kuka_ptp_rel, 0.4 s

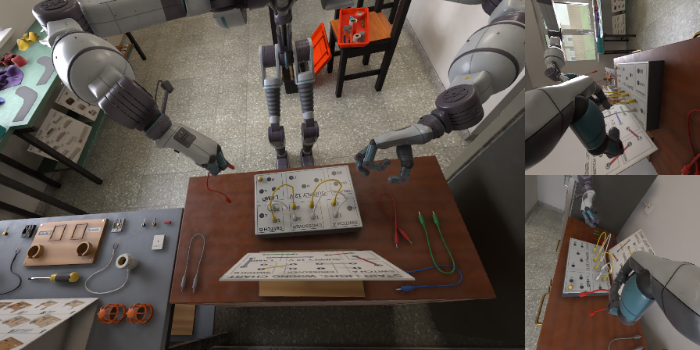R joints 136 63 -109 108 111 -53 -22, 684 -240 258, 0 -1 -100, 50 87 -1, 0, tips 25 49 133, 28 63 135, 9 56 78. L joints 96 69 -82 110 -46 31 53, 720 203 165, 75 -38 -54, 42 91 -4, 28, tips 24 -24 134, 24 -92 135, 9 -54 93. Torso joints 462. Base. Camera 1030 -27 799, -49 -12 -86, 3 99 -16

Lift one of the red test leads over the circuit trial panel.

R: PTP_REL {A1 1.09, A2 0.13, A3 -0.37, A4 0.88, A5 0.10, A6 -0.23, A7 0.90}
L: PTP_REL {A1 -0.09, A2 -0.03, A3 -0.04, A4 -0.02, A5 0.01, A6 -0.04, A7 -0.06}
L: GRIP(28.6)
